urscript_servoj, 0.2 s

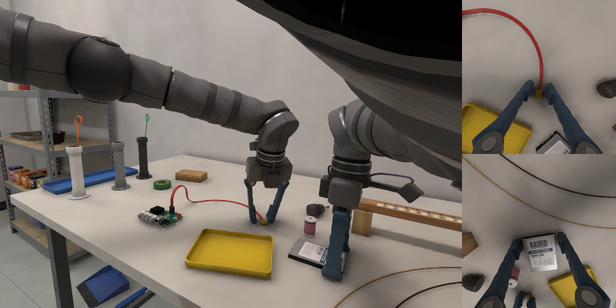R joints 70 17 -75 51 -141 102 81, 673 -157 16, 0 2 -100, -99 -17 0, 84. L joints 80 -9 -110 26 -118 86 62, 713 44 17, 17 19 -97, 74 -67 0, 27. Camera 216 -283 300, 73 65 -20, 66 -75 2
servoj([1.2294, 0.2944, -1.3107, 0.8981, -2.4533, 1.7824, 1.4188]) # right
rq_move(83) # right
servoj([1.4026, -0.1602, -1.9207, 0.4479, -2.0569, 1.4996, 1.0876]) # left
rq_move(199) # left

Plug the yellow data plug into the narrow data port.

servoj([1.2288, 0.2932, -1.3109, 0.8954, -2.4526, 1.7823, 1.4172]) # right
rq_move(165) # right
servoj([1.3969, -0.1640, -1.9210, 0.4391, -2.0568, 1.4954, 1.0859]) # left
rq_move(219) # left
